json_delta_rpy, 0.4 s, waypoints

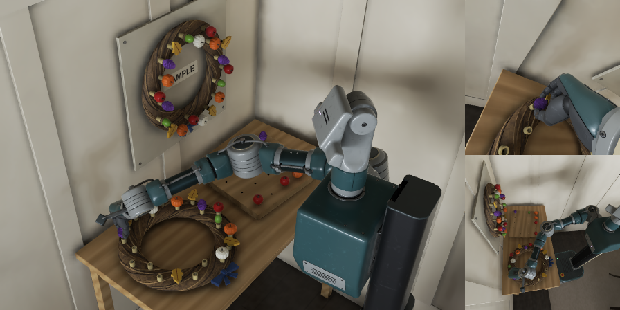R 680 102 81, 2 0 -100, 94 -35 2, 14, tips 15 26 124, 15 67 125, 7 44 65, -10 42 58, -22 41 53. Base. Camera -247 903 1317, 43 -65 -62, -83 -56 0

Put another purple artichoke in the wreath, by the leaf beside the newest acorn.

{"arm": {"position": {"x": -0.1, "y": -0.4, "z": -2.2}, "grip": 0.21, "thumb": {"thumb_x": -0.1, "thumb_y": -5.5, "thumb_z": 0.0}, "index": {"index_x": 0.0, "index_y": 5.0, "index_z": 0.0}, "middle": {"middle_x": 0.0, "middle_y": 0.0, "middle_z": -0.1}, "ring": {"ring_x": -0.5, "ring_y": -0.6, "ring_z": 0.2}, "little": {"little_x": 0.3, "little_y": 0.0, "little_z": -0.1}}, "base": {"forward": 0.0, "left": -0.2, "turn_left": 0.0}}
